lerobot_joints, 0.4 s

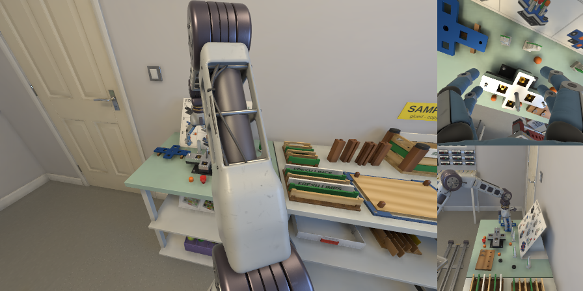R joints 38 33 87 0 61 92, 787 -377 128, 0 1 -100, -65 -76 0, 105, tips 18 -61 147, 18 60 147, -18 60 147, -18 -61 147. Torso joints 316. Base. Head -52 31. Camera 295 119 511, 52 -68 -51, -79 -61 0
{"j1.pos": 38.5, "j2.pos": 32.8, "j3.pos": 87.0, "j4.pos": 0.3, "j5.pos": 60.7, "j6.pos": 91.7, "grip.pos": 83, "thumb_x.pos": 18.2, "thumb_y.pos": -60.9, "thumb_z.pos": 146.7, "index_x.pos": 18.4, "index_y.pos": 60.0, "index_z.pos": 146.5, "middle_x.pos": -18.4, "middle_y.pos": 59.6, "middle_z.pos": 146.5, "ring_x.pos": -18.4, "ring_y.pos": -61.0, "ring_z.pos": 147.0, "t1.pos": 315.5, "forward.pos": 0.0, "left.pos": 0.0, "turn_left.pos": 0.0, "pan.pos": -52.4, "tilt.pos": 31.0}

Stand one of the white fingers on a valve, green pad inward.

{"j1.pos": 37.5, "j2.pos": 40.1, "j3.pos": 76.9, "j4.pos": 0.3, "j5.pos": 63.3, "j6.pos": 105.9, "grip.pos": 62, "thumb_x.pos": 18.2, "thumb_y.pos": -50.1, "thumb_z.pos": 146.7, "index_x.pos": 18.4, "index_y.pos": 42.2, "index_z.pos": 146.5, "middle_x.pos": -18.4, "middle_y.pos": 41.3, "middle_z.pos": 146.5, "ring_x.pos": -18.4, "ring_y.pos": -44.0, "ring_z.pos": 146.9, "t1.pos": 315.5, "forward.pos": 0.0, "left.pos": 0.0, "turn_left.pos": 0.0, "pan.pos": -52.4, "tilt.pos": 31.0}
